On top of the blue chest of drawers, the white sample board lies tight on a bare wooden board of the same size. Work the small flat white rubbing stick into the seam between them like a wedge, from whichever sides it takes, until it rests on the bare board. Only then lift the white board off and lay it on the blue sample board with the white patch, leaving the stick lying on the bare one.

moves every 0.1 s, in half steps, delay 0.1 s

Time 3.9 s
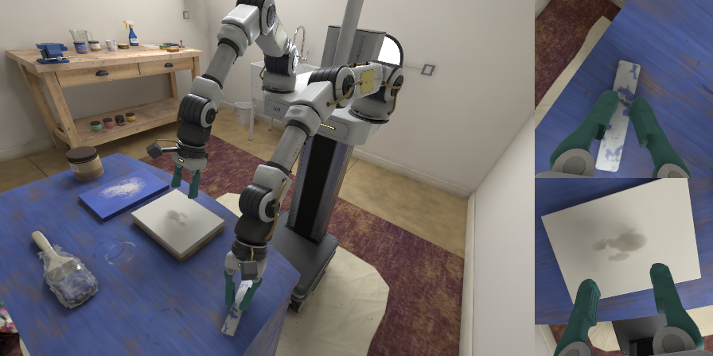C535 R457602371482595476419500559050e494508441 L497621311485583447404500527012e541539395

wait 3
R502502502
hold
hold
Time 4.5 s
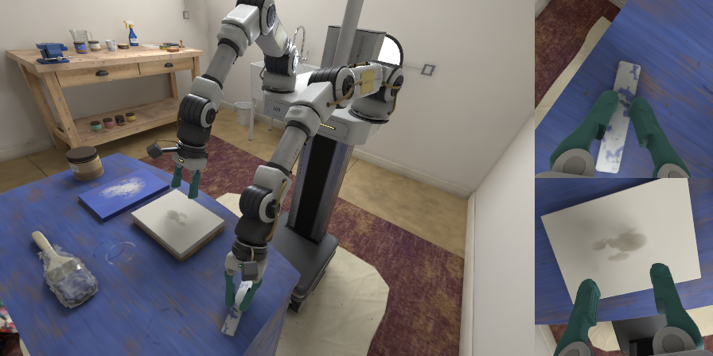C535 R457602371482595476419500559050e494508441 L497621311485583446404500527012e541539395

hold
L500502498
L499506496500498500500
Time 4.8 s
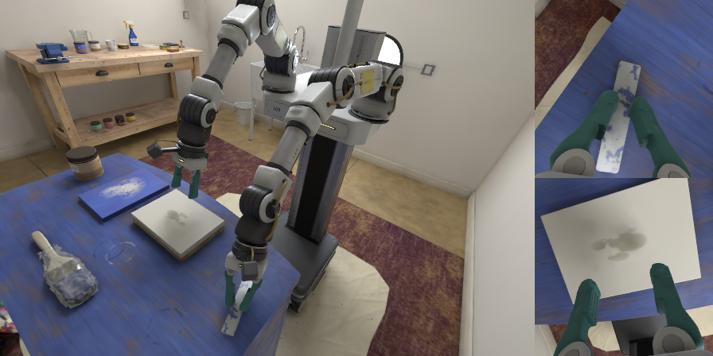C535 R457602371482595476419500559050e494508441 L497621311485583446404500527012e541539395

L497508493
L497508493
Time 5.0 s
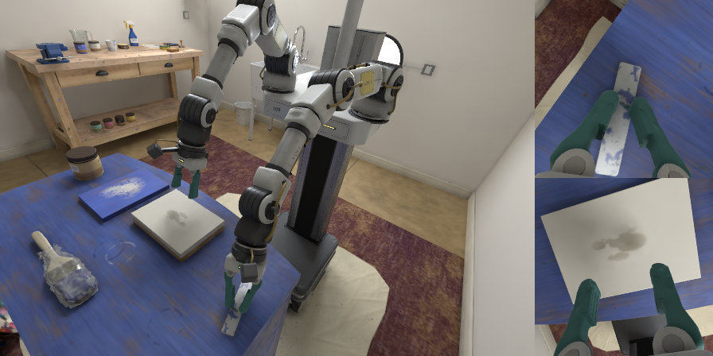C535 R457602371482595476419500559050e494508441 L497622310485583446404500526012e541540394

L497508493
L497508493498500502500
